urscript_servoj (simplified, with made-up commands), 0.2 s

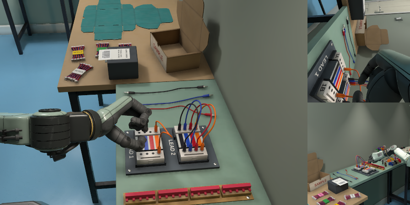R joints 21 -11 113 56 -66 -121, 553 -4 96, 78 -8 -62, 21 97 14, 6, tips 22 38 129, 24 75 131, 8 52 86, -13 48 77. Torso joints 676. Base. Camera 516 -525 633, 8 77 -64, 100 -9 1
servoj([0.3740, -0.1921, 1.9670, 0.9841, -1.1476, -2.1145])
rq_move(241)
set_thumb([0.022, 0.038, 0.129])
set_index([0.024, 0.075, 0.131])
set_middle([0.008, 0.052, 0.086])
set_ring([-0.013, 0.048, 0.077])
set_torso([0.676])
set_base([0.000, 0.000, 0.0000])

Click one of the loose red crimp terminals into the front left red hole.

servoj([0.3067, -0.2058, 2.0626, 0.8359, -1.1070, -1.8306])
rq_move(242)
set_index([0.024, 0.074, 0.131])
set_middle([0.008, 0.052, 0.089])
set_ring([-0.013, 0.049, 0.078])
set_base([0.000, 0.000, -0.0001])
